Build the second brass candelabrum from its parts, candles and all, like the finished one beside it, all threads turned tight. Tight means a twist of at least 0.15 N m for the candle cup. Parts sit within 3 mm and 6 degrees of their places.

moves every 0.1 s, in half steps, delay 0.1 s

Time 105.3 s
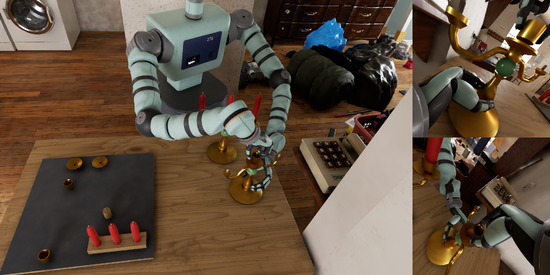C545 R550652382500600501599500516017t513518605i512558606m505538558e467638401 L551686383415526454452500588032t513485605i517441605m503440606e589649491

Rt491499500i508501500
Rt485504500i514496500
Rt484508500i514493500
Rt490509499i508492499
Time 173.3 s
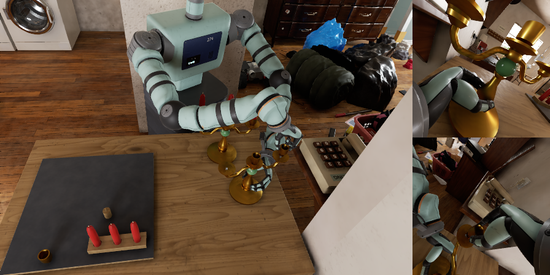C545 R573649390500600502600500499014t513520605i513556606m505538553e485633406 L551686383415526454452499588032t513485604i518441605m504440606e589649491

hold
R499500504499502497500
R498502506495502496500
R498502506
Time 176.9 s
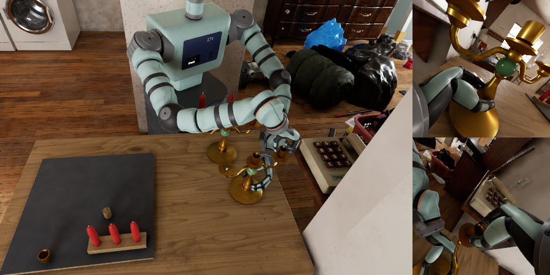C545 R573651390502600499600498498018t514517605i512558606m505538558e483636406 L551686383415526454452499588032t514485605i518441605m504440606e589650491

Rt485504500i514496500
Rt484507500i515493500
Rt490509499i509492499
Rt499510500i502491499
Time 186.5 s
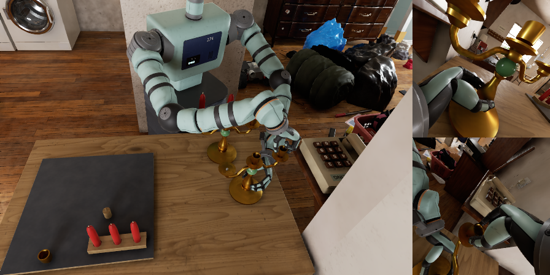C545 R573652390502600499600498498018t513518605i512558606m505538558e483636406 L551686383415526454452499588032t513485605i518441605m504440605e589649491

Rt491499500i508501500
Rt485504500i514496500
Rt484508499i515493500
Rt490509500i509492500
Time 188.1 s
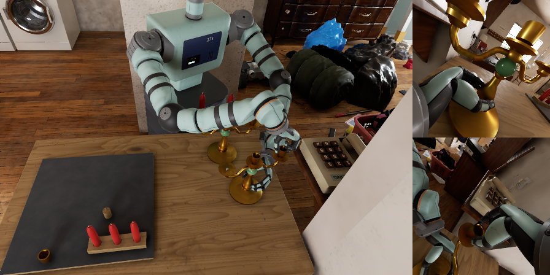C545 R573652390502600499600498498014t510520605i515555606m505538558e483636406 L551686383415526454452499588032t514485605i518441605m504440605e589649491

Rt504499500i498502500
Rt502496500i499505500
Rt500496500
Rt494498500i505503500
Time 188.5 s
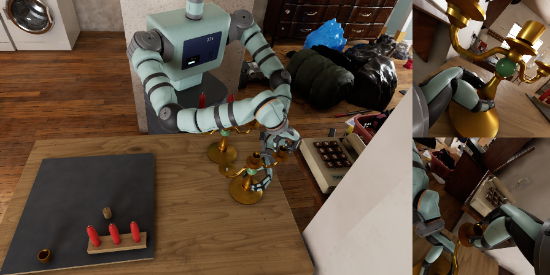C545 R573652390502600499600498498018t514517605i512558606m505538558e483636406 L551686383415526454452499588032t514485605i518441605m504440605e589650491

Rt487502500i512499500
Rt484506500i516494500
Rt487509500i511493500
Rt495509499i504492499
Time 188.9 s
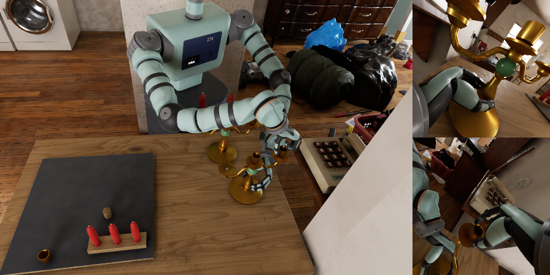C545 R573652390502600499600498498017t500518605i526557606m505538558e483636406 L551686383415526454452499588032t514485605i518441605m504440605e589649491

Rt503511499i497490498
Rt508511500i495490498
Rt509506500
Ri495493498
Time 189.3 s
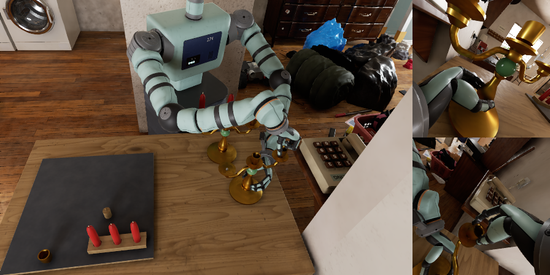C545 R573652390502600499600498498006t499526605i527551606m505538558e483636406 L551686383415526454452499588032t514485605i518441605m504440605e589649491

Rt509504500i494494498
Rt509504499i493494497
Rt510505498i492494497
Rt511506498i492494497
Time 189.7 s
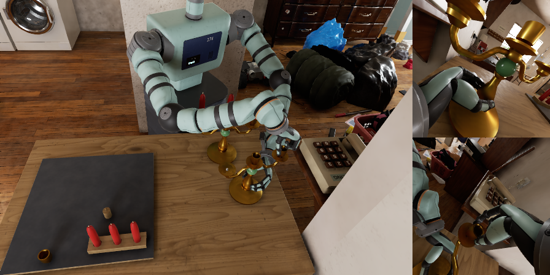C545 R573652390502600499600498498009t502523605i523553606m505538558e483636406 L551686383415526454452499588032t514485605i518441605m504440605e589650491

Rt511507498i493493498
Rt511508498i495493498
Ri497492498
Rt505500500i497501500 Lt500479495
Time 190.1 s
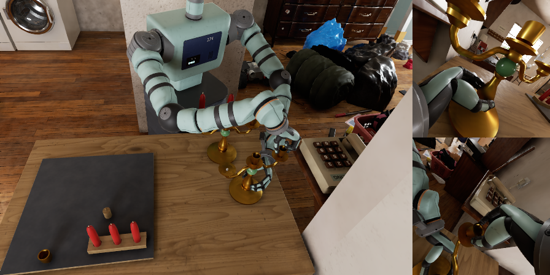C545 R573652390502600499600498498014t510520605i514555606m505538558e483636406 L551686383415526454452499588032t514485605i518441605m504440605e589650491

Rt503497500i498504500
Rt503496500i499505500
Rt498497500i503504500
Rt490500500i509501500
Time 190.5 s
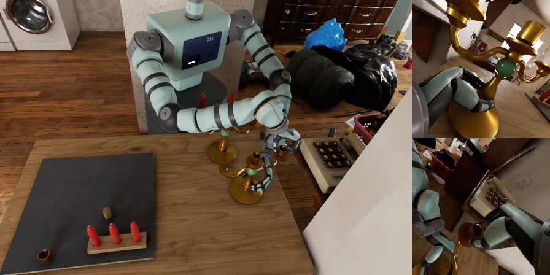C545 R573652390502600499600498498020t514516605i512559606m505538558e483636406 L551686383415526454452499588032t513485605i518441605m504440605e589650491

Rt484505500i515496500
Rt485508500i514493500
Rt492509500i508492500
Rt501510500i500491499
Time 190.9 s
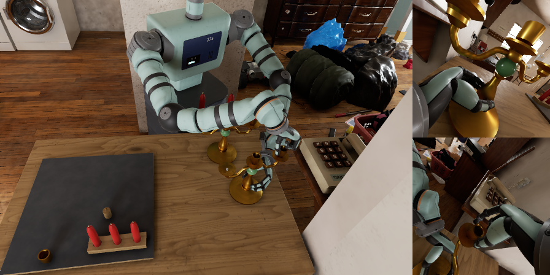C545 R573652390502600499600498498014t498520605i528556606m505538558e483636406 L551686383415526454452499588032t513485605i518441605m504440605e589650491

Rt506511500i494489498
Rt509507500
hold
Rt508505499i495494497
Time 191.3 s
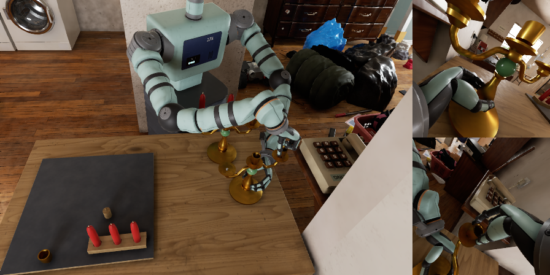C545 R573652390502600499600498498006t499525605i526551606m505538558e483636406 L551686383415526454452499588032t513485605i518441605m504440605e589649491

Rt509505499i494494497
Rt510505498i493495497
Rt511506499i492495498
Rt511507498i492494498
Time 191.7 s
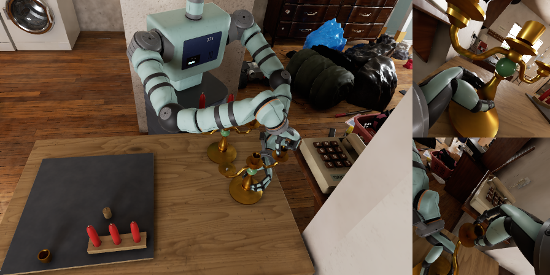C545 R573652390502600499600498498011t503522605i522553606m505538558e483636406 L551686383415526454452499588032t513485605i518441605m504440605e589649491

Rt511508498i493493498
Rt510509498
Rt506500500i497501500
Rt504498500i499503500
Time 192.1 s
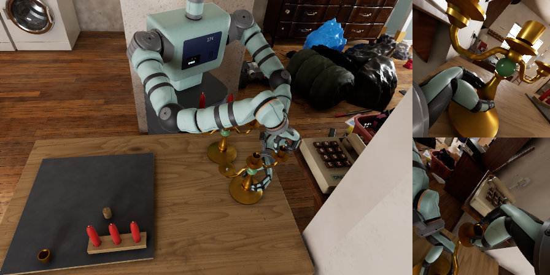C545 R573652390502600499600498498015t512519605i513555606m505538558e483636406 L551686383415526454452499588032t513485605i518441605m504440605e589649491

Rt503496500i499505500
Rt500497500i501504500
Rt493499500i507502500
Rt486503500i513497500
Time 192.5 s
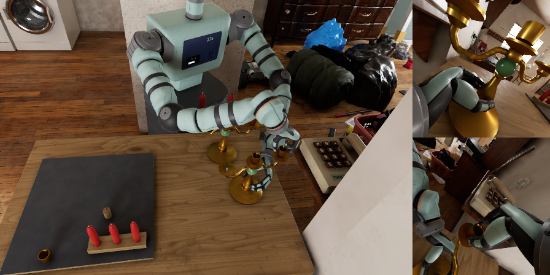C545 R573652390502600499600498498021t514516605i513560606m505538558e483636406 L551686383415526454452499588032t513485605i518441605m504440605e589650491

Rt483507500i515493500
Rt488509499i510492499
Rt497510500i503492499
Rt505510499i496490498
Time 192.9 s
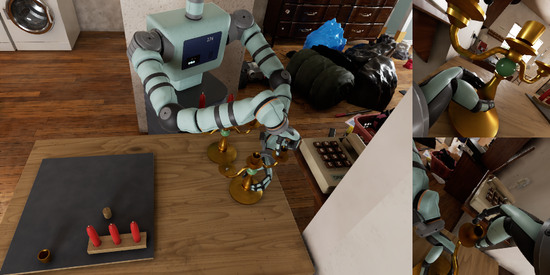C545 R573652390502600499600498498011t497522605i528553606m505538558e483636406 L551686383415526454452499588032t513485605i518441605m504440605e589649491

Rt508510500i494490498
Rt508506500i495493499
Rt508505500i495494498
Rt509505500i494495498
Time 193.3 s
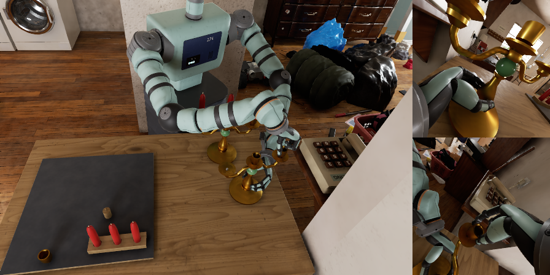C545 R573652390502600499600498498006t499526605i526550606m505538558e483636406 L551686383415526454452499588032t513485605i518441605m504440605e589649491

Rt510505499i493495497
Rt511505498i493495497
Rt511506498i492494498
Rt511507498i493493498
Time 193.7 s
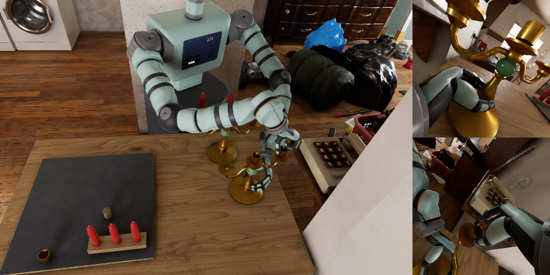C545 R573652390502600499600498498012t504522605i521554606m505538558e483636406 L551686383415526454452499588032t513485605i518441605m504440605e589649491

Rt510509498i494493498
Rt509510498
Rt505500500i498502500
Rt503497499i499505500
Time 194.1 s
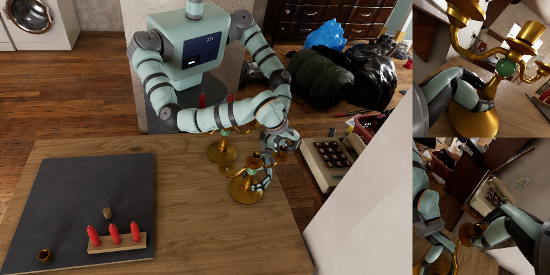C545 R573652390502600499600498498015t513519605i513555606m505538558e483636406 L551686383415526454452499588032t513485605i518441605m504440605e589649491

Rt501496500i499505500
Rt496498500i504503500
R499498502t488501500i511499500
Rt483506500i515495500
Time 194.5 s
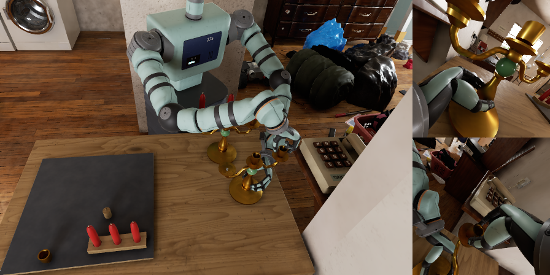C545 R573652390502600499600498498021t512516605i514560606m505538558e483636406 L551686383415526454452499588032t513485605i518441605m504440605e589649491

Rt485508499i513493500
Rt494509499i506492499
Rt503510500i499491499
Rt507510500i494490498
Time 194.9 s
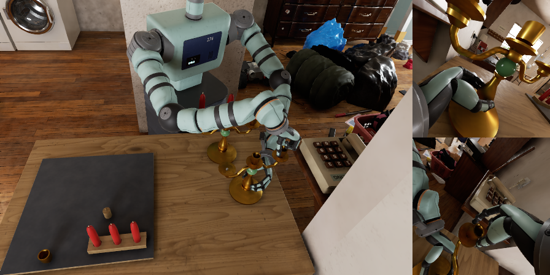C545 R573652390502600499600498498009t497524605i528552606m505538558e484636406 L551686383415526454452499588032t513485605i518441605m504440605e589649491

Rt508506500
Rt508505500
Rt509505500i495494498
Rt509505499i494494497 Lt502479495
